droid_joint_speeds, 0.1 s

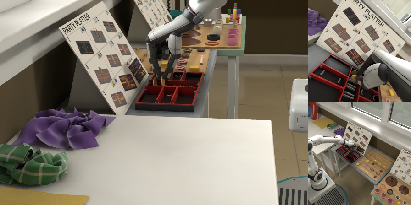R joints -18 -1 128 -45 21 46, 575 143 796, 6 -1 -100, 100 1 6, 0, tips 22 56 177, 23 76 179, 9 64 89, -14 61 80, -31 59 72. Torso joints 316. Base. Camera 168 1582 1266, 27 -89 -35, -96 -28 -4

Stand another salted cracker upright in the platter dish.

[0.00, 0.00, 0.00, 0.00, 0.00, 0.00, 1.00, 0.000, 0.000, 0.000, 0.000, 0.000, 0.000, 0.000, 0.000, 0.000, 0.000, 0.000, 0.000, 0.000, 0.000, 0.000, 0.000, 0.000, 0.000, 0.00]
